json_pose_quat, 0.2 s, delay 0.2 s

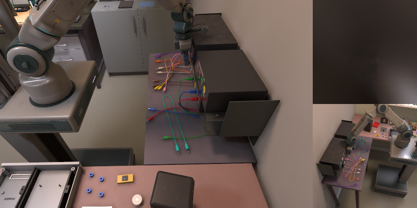R 584 238 935, 14 0 -99, 2 -100 1, 11. Base. Camera 476 -540 1427, -4 71 -70, 100 1 -4
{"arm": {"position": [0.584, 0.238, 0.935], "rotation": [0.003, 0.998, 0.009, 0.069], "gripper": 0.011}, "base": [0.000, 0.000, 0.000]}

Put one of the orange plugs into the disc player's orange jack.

{"arm": {"position": [0.585, 0.240, 0.935], "rotation": [-0.001, 0.997, 0.009, 0.076], "gripper": 0.031}, "base": [0.000, 0.000, -0.001]}
